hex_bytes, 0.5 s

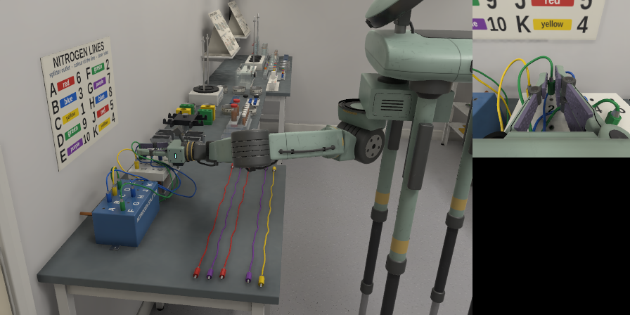R -304 535 1339, -99 4 13, 13 0 99, 12. Base. Camera 1443, 0 38 92, 100 -1 0

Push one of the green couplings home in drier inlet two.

79480E7FD800800800FF6800800800
